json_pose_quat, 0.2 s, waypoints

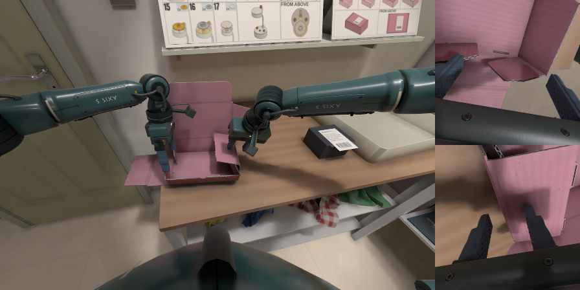R 504 -68 95, 30 24 -92, -7 97 23, 43. L 464 152 93, -22 -3 -97, -97 -8 23, 109. Base. Head 0 43. Camera 111 -1 467, 73 0 -68, 0 -100 0
{"right": {"position": [0.504, -0.068, 0.095], "rotation": [0.155, -0.018, 0.981, 0.119], "gripper": 0.043}, "left": {"position": [0.464, 0.152, 0.093], "rotation": [0.088, 0.732, -0.672, -0.072], "gripper": 0.109}, "base": [0.000, 0.000, 0.000], "head": [-0.002, 0.750]}

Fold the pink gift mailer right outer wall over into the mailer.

{"right": {"position": [0.504, -0.069, 0.090], "rotation": [0.152, -0.018, 0.982, 0.113]}, "left": {"position": [0.466, 0.157, 0.082], "rotation": [0.096, 0.728, -0.673, -0.088], "gripper": 0.098}}
